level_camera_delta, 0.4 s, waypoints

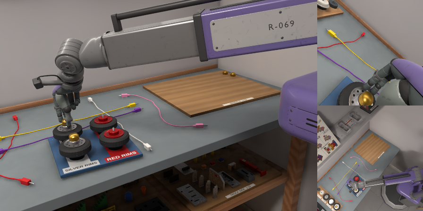R -278 368 832, 2 100 -1, -52 1 86, 28, tips 15 26 122, 24 69 123, 7 69 123, -9 31 78, -18 32 70. Base. Camera 447, -1 37 93, 100 3 0

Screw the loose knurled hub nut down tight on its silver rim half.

R500500499499403502499t499500500i500499500m500500500r500500499l500501500 B500500500
